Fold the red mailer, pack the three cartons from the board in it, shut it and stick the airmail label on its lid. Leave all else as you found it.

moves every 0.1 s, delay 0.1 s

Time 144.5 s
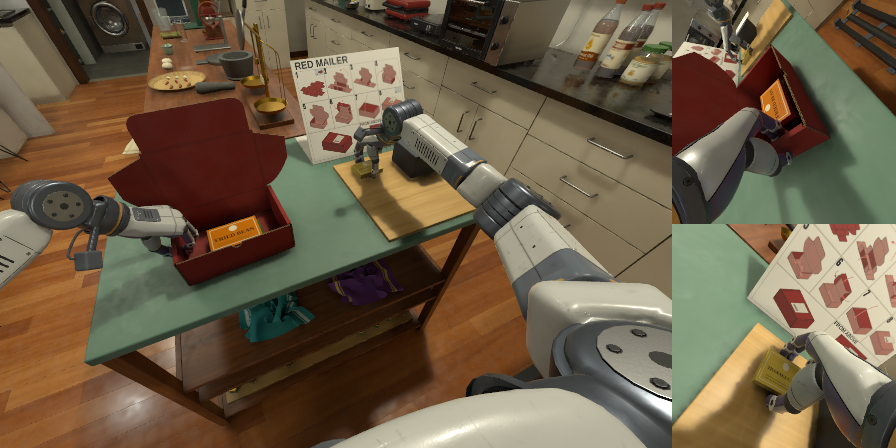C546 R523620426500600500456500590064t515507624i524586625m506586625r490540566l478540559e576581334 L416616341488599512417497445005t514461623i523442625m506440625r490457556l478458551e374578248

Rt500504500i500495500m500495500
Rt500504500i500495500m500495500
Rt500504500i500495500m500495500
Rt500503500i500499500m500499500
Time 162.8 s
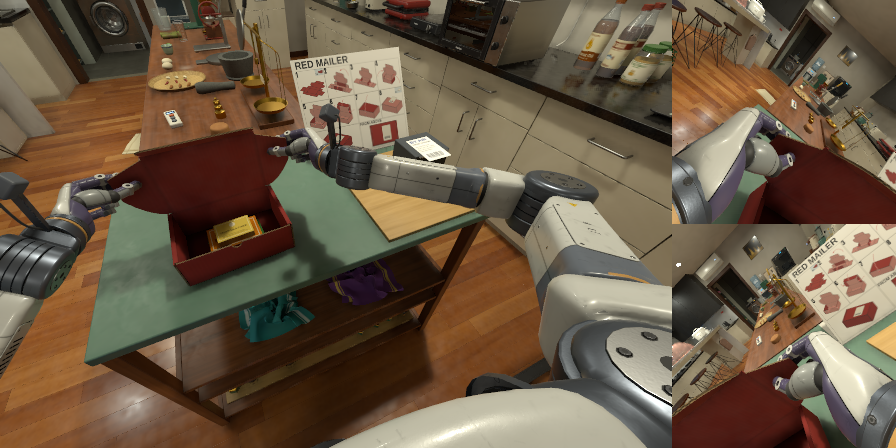C546 R465582389404526513514500599006t515535625i524557625m506555625r490540567l478539560e585575332 L400582356545526585588500453005t515465625i524445626m506445626r490460566l479461560e382605230

Rt501512496i499493498m500496497r500500498l500501498 Lt502483494i498506497m499509496r500500497l500500498
Rt502523492i498488496m499491495r500500497l501500497 Lt503473489i498509495m499512494l500500497
Rt503528487i497487494m499487493r500500497l501500497 Lt503474488i498509496m499513493r500500497
R501500500500502500500i498490496r500500497l501501497 L500501499500499500500t503475489m499514493r500500497l501499497
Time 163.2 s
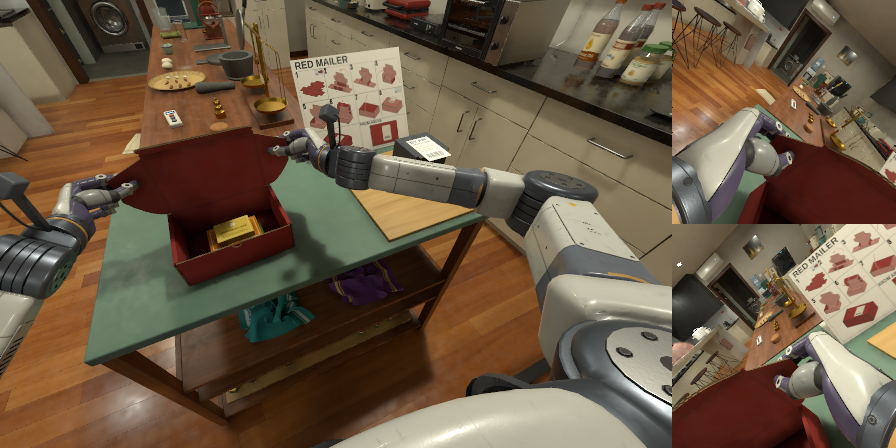C546 R465582389404526513513500599000t515539624i523552624m506554625r490540564l479539558e585575332 L400582356545526585588500453000t515461623i523448624m506447625r490460564l479461557e382605230

R501500497500508500500t503526488i498490496m498487493r500500497l501501497 L502501497500493500500m499514492r500500497
R502500493500514500500r500500497 L504501494499486500500r500500497l501499498e517516509
R503500491500518500500r500500497l500500498 L506502492499482499500r500500497l500500498e522519512
R503501491500518500500l500500498e482523499 L506503492500481499500e524519514
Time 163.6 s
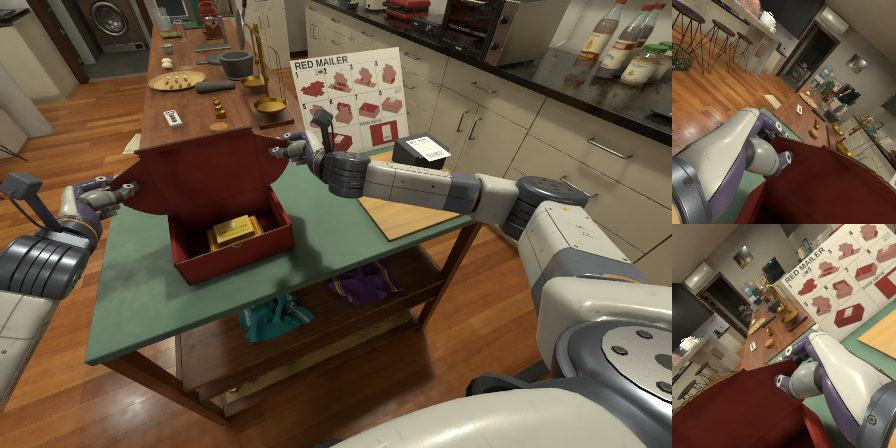C546 R466582387407526525526500596000t514539624i523552624m503554625r490540561l479540554e584577332 L401582355534526590594501465000t514461623i522449624m501447625r490460560l479459554e385609232

R502502492500517500500t505526488r500501497l500500498e480524499 L506504493500483500500m504515492r500499497l500500498e524517514
R502502491500516500500e478522499 L506504493499484500500
R502502491500515500500r500501498l500501499e477522498 L506504493499485499500
R502502492500514500500e477519498 L506503493499486499500m501516491r499499499l500499499
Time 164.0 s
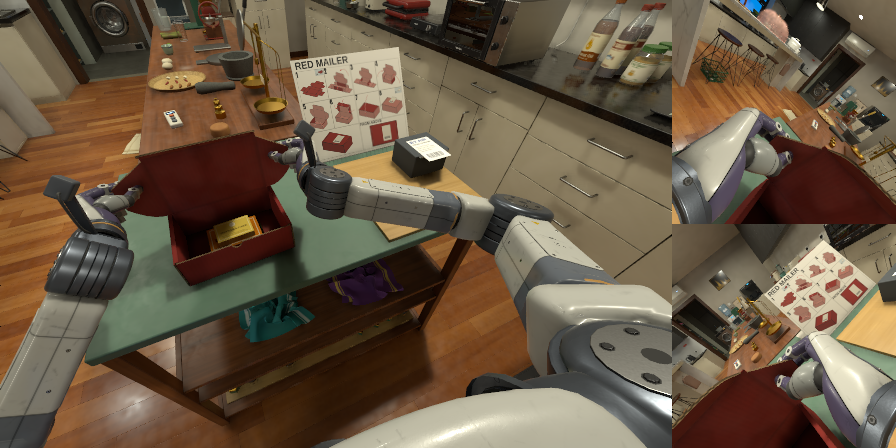C546 R467582384415525547548500588000t514539624i523551624m503554625r490541558l479540552e576586332 L403582352512525596599500487000t514461623i522449624m504446626r491459557l479459552e395616238

R501502492500511499500 L507503494499488500500
R500502493500508499500m503485491r500501499l500501499 L507502495500492500500
R499502493499506500500 L507501496500494500500t502476489i499507497m497515491r500499499
R499502493499505500500 L507501497500495500500
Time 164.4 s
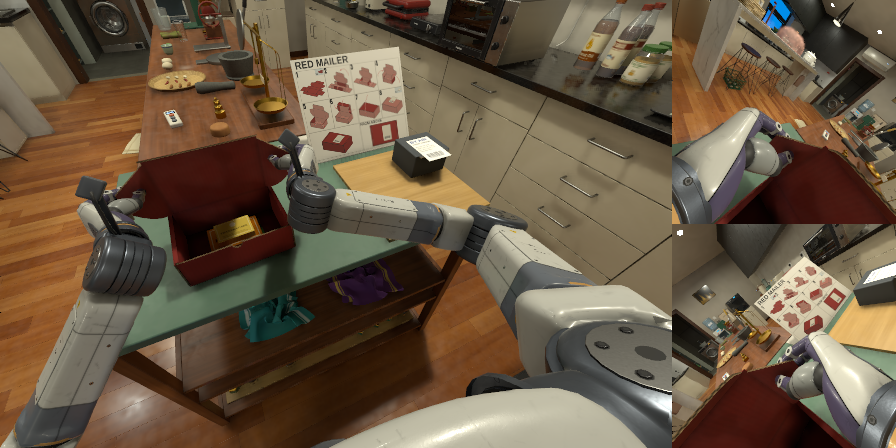C546 R467582381423525558560500580000t513539624i523550624m500554625r490542556l478541551e568592331 L406583349498525597600500502000t515461623i522449624m509446626r490458556l478458551e402619243

R499502495r499501499
Lm498517490r500499500
hold
Rm504484490
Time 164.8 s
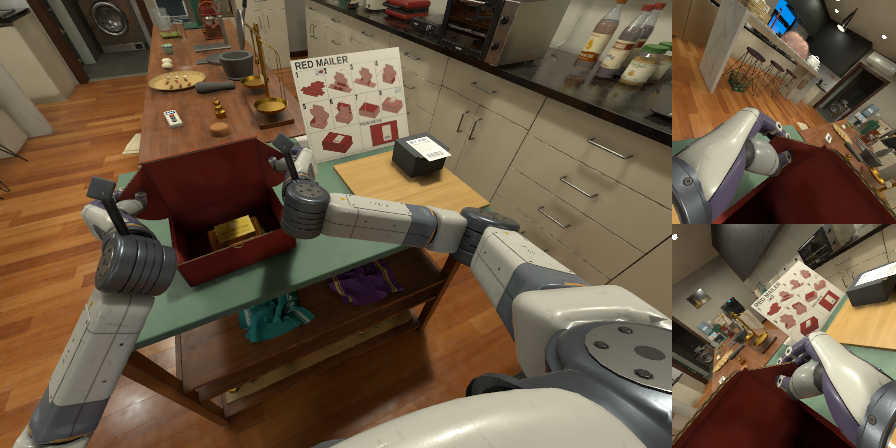C546 R467583380425525561563500578000t513539624i523550624m501554625r490543556l478542551e566593331 L407583349495525597600500505000t515460623i523448624m507446626r490457556l478458551e405620244

R499501499t505523490i498492497m504486492 L502501501t502480492i499506498m498515491
R497501494500502500500t504519492i498494497m502489493 L507501499499498500500t502484493i499504498m497513492
R494501489500504500500t503516494i498494498m500491495e485510497 L512503498499496500500t502487495i499503499m500513493
R491502487499503500500t503513495i499495498e482514495 L514504499499496499500t503488496i500501500m504512494
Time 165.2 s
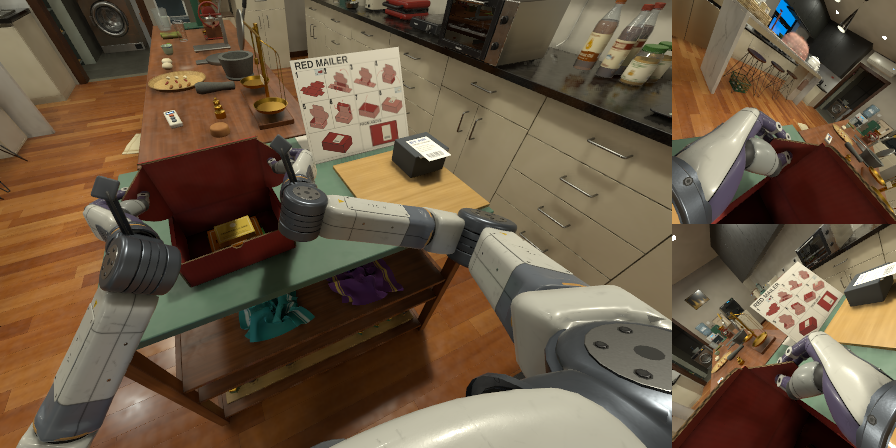C546 R467583378426525563565500576000t514540623i523552625m504555625r490543556l478542551e564594331 L408583348493526596600501507000t513461623i523448624m501446625r490457556l478458551e405620245

R490502488499502500500t502511496m501491496e482513495 L514504501500497499500t502490497i500501500m503510495
R489501490500502500500t501510497 L514503503500497500500t501491497
R489501492500502500500t500509497 L512502504t500492497m500509495
R493503492501501501500m500495497 L509504500501499500500t499492497m500508496
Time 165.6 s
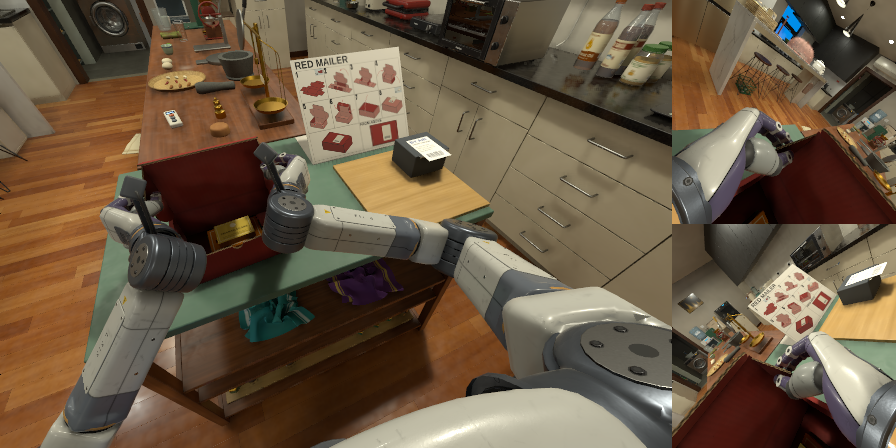C546 R464584374429526566568500573000t516539624i524553625m506552624r490543556l478542551e558599329 L414584348488526596599501512000t516461624i523446625m506448624r490457556l478458551e410621248

R497506491502499502500i498494497e499512492 L507507496503500500500
R499508490502498503500m500495498e502516488 L506509494503501500500t498492497m500508496
R500509490502499503500t499509497e503516488 L506510493503501500500m499508496
R500510491503499503500i498493498e504515488 L506511494504501500500
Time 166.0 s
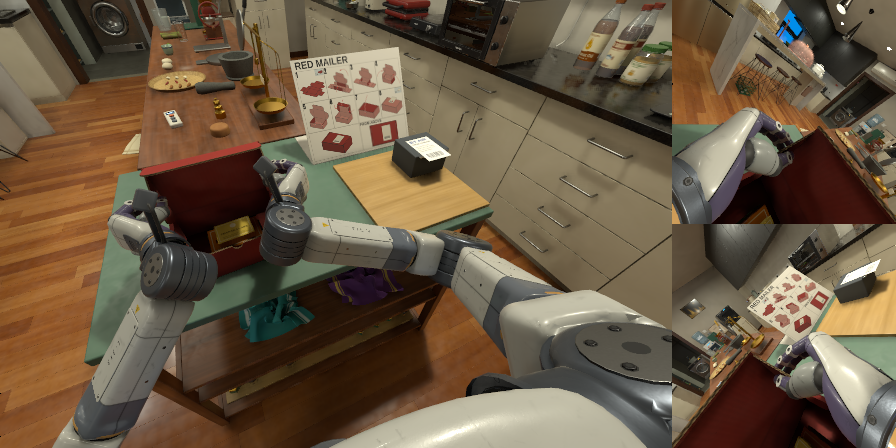C546 R464586371429522567569500572000t516539624i524555625m506554625r490543556l478542551e556603327 L416586346487522597599501513000t516461623i523446625m507447625r490457556l478458551e412623246

R500510492503498503500e505515488 L505511494504501500500
R500511492503498503500e505514487 L505511494504501500500
R500511493503499503500e505514487 L504512495504501500500
R500511493503499503500e504513486 L504512495504501500500
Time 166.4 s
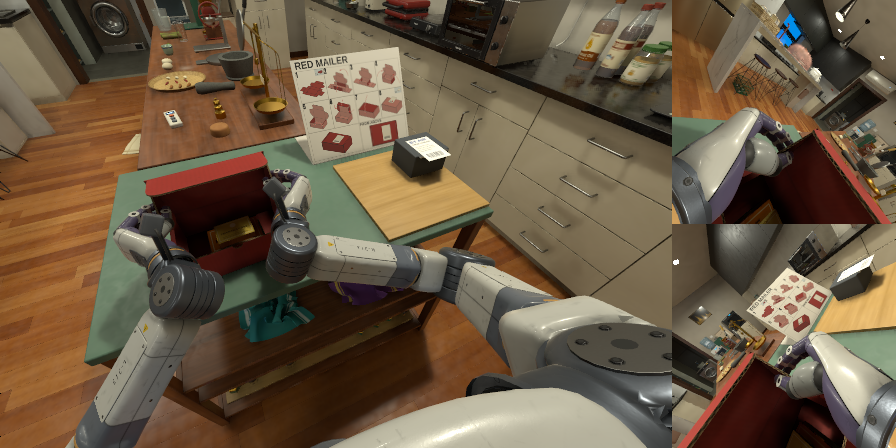C546 R466589368428515568569500572000t515540624i523555626m507555625r490543556l478542551e559609321 L417589343487515598599500513000t515461623i523446625m506446625r490457556l478458551e412626241

R500511494502499503500e505513486 L503512495504501500500
R500512495502499503500e505513486 L503513496505500500500t499493498
R500512495503498503500e505512487 L503512496504500500500
Re503507492 L502508498502501500500
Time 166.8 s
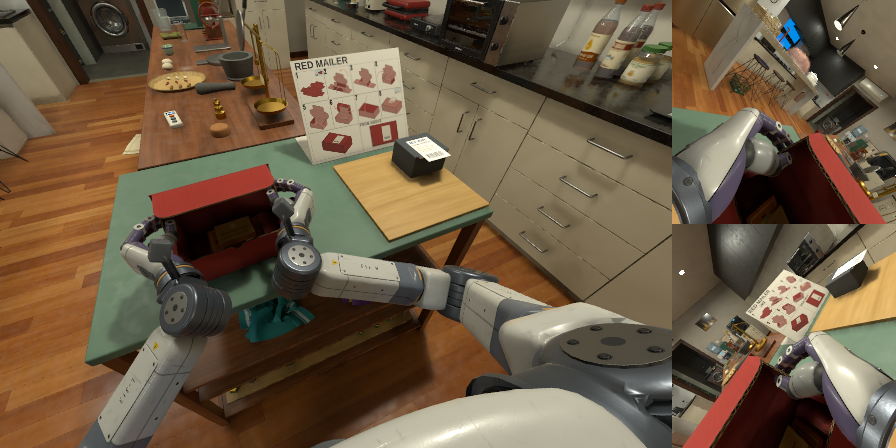C546 R467593365428508569569500572000t515539624i523554625m507555625r490543556l478542551e561615316 L418593341487508599599500513000t515462623i523446625m506446625r490457556l478458551e412628235

Rt501508497m499493496
hold
R497502500
hold
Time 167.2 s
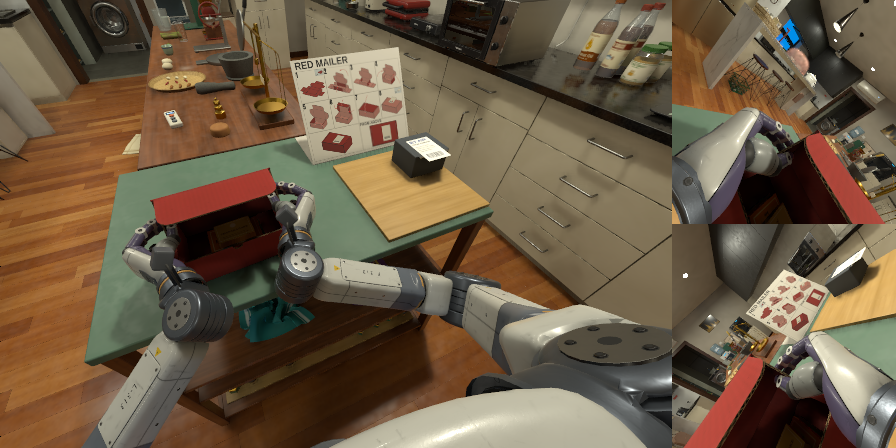C546 R467594365428506569569500573000t515539624i523554625m506554625r490543556l478542551e562617313 L419594340487507599599500513000t515462624i523446625m506446625r490457556l478458551e412628233

Lt500496499i500501500m500505498
Lt500499500i500501500m500501500
Ri499494498 Lt500502500i500498500m500498500
Lt500504500i500496500m500496500
Lt500510500i500489500m500489500r500501502l500501501
L500501501t500512500i501484499m500484499r500503503
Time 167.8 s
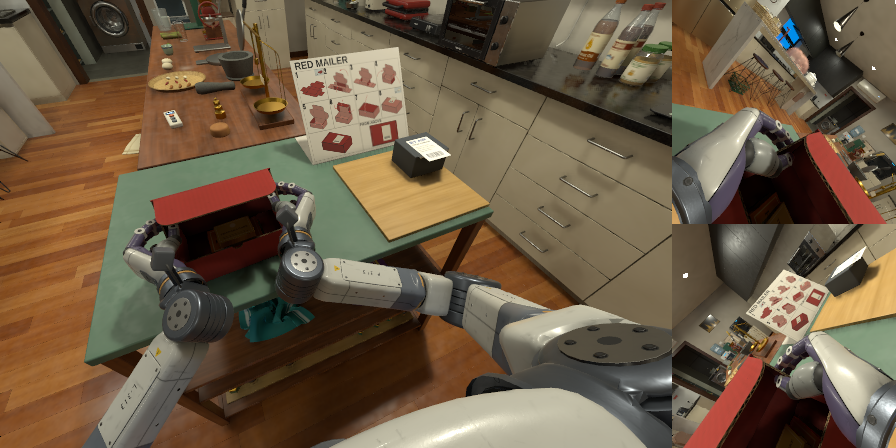C546 R467594365427506569569500573000t515539624i523554625m506554625r490543556l478542551e562617313 L419594340488507599599500512008t514465624i524442625m506442625r490457556l478459551e412628233

Li500489499r500503504l500502505
Li500495500m500495500r500501506l500501504
Li500500501
Lr500500502l501500502
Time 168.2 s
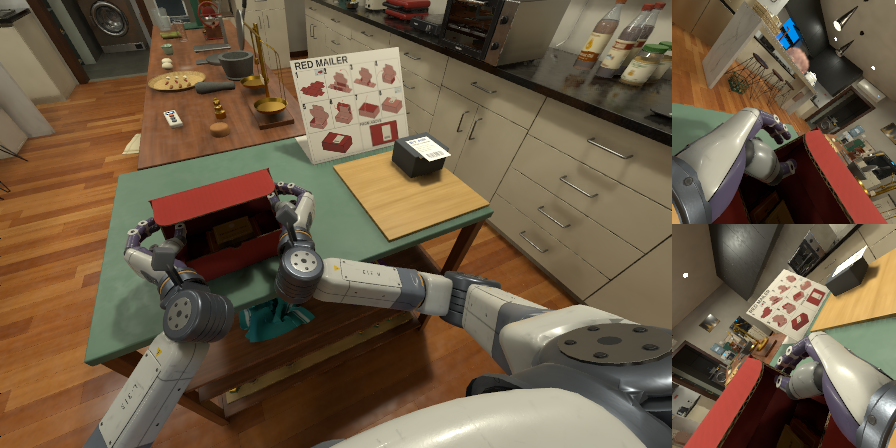C546 R467594365427507568568500573000t515539624i523554625m506554624r490543556l478542551e562617313 L419594340488507599599500512031t514475624i524429625m506429625r490460562l478460556e413628233

L501499493500502500500m500501500r500500502
L506498479499507500500r500500502l500500502e486498479
L506497468497512500500r500500502l500500502e475495467
L500496466495515500500e466488460
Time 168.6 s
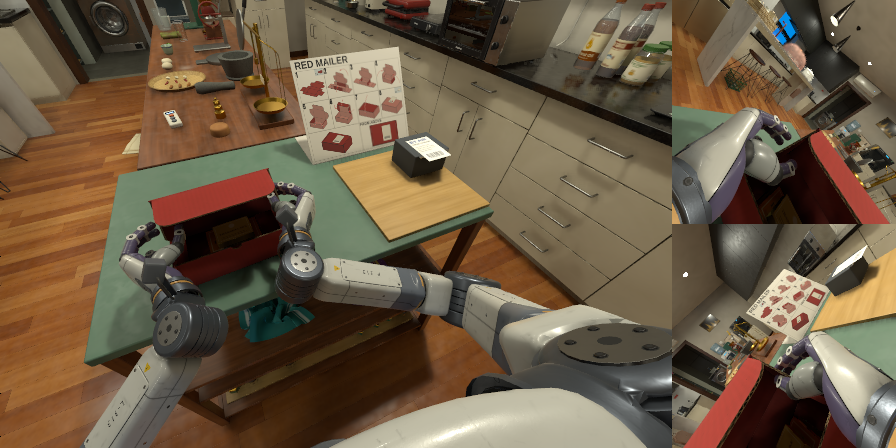C546 R467594365427507568568500573000t515539624i523554625m506554624r490543556l478542551e562617313 L421594334495508600600500505031t514476624i524430625m506430625r490460565l478461558e410628229

L491495471492518501500t501500501e454475458
L481492478488522503500e437454458
L474488486485525505500e430433462
L473483495483526506500e434420471
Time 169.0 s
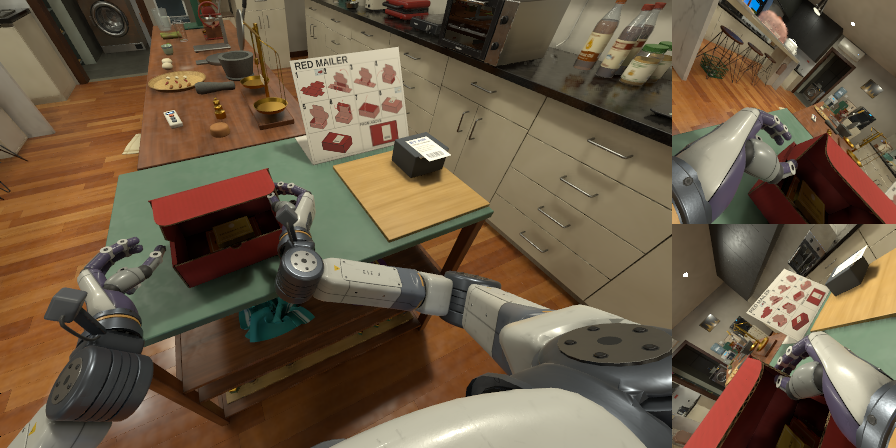C546 R467594365427507568568500573000t515539624i523554625m506554624r490543556l478542551e562616313 L417591323523523595597502476031t515476625i524430625m506430625r490460566l478461559e391617212

L477476505482523508500e449422489
L482468515482520511500
L487464524483518514500
L493466529483517514500
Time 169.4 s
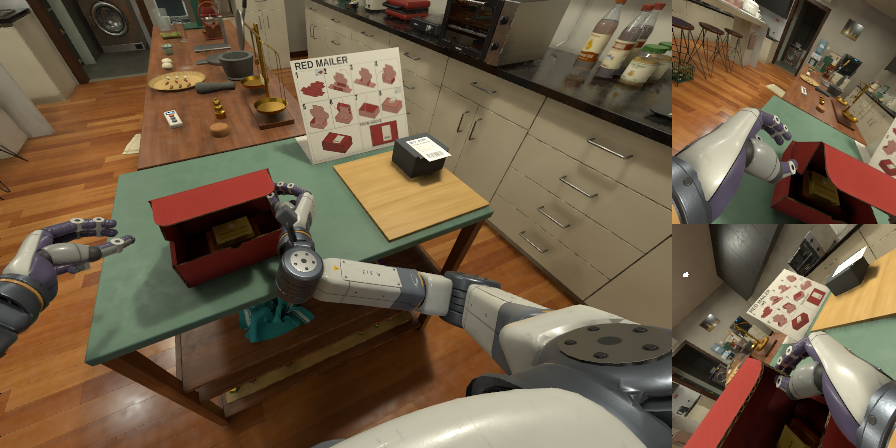C546 R467594365427507568568500573000t515539624i523554625m506554624r490543556l478542551e562617313 L409582325545550574584504446031t515476625i524430625m506430625r490460566l478461559e369587207

L501473533485516513500
L511484537488515512500
L519494542490514511500
L525500548491513511500
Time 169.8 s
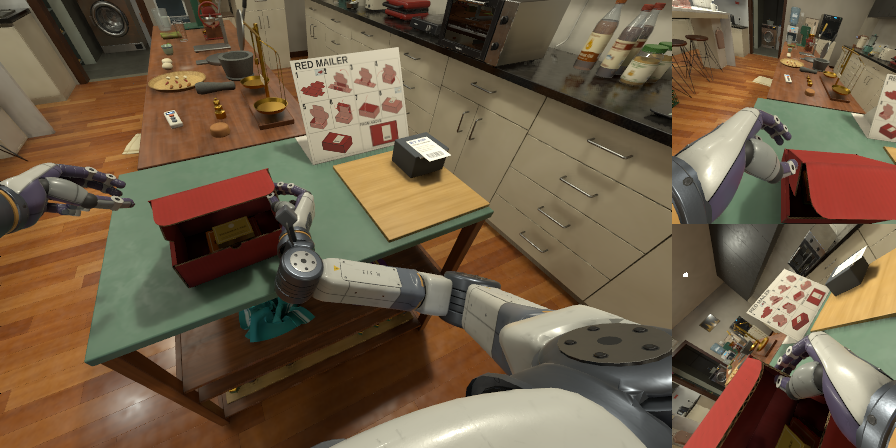C546 R467594365427507568568500573000t515539624i523554625m506554624r490543556l478542551e562617313 L412573339548571551568506427031t515476625i524430625m506430625r490460566l478461559e367578228

L529503552492512511500
L529504551492512510500
L526506545493511509500
L523511536494509508500e524487539
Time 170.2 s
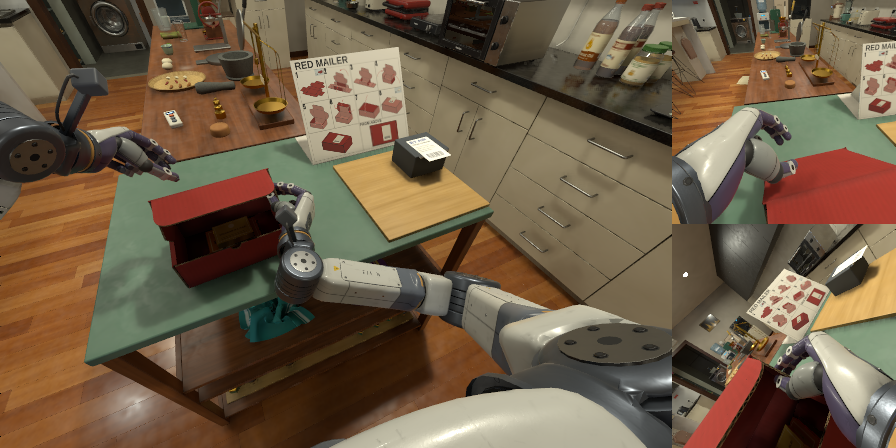C546 R467594365427507568568500573000t515539624i523554625m506554624r490543556l478542551e562617313 L423574360544584532552505415031t515476625i524430625m506430625r490460566l478461559e376574255

L520518525496506506500
L517526513
L514531503
L511527499500500500500
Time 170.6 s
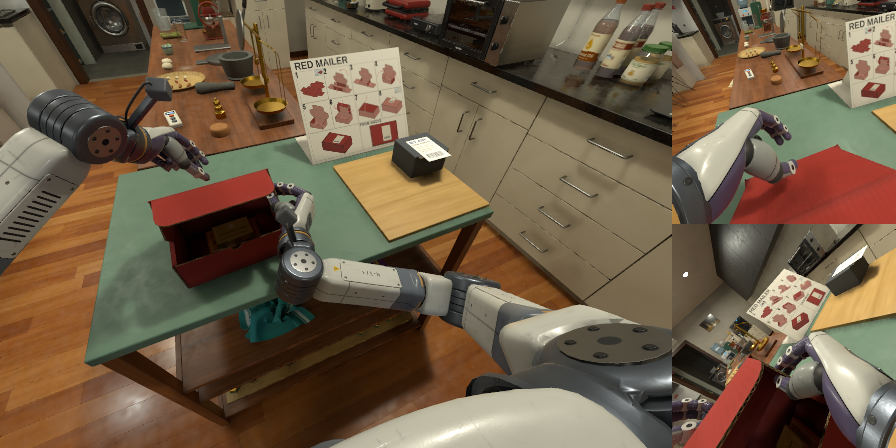C546 R467594365427507568568500573000t515539624i523553625m506554624r490543556l478542551e562617313 L432583368540588524545503411031t515476625i524430625m506430625r490460566l478461559e384572267

L507518499
L504509500
hold
Lt499502500
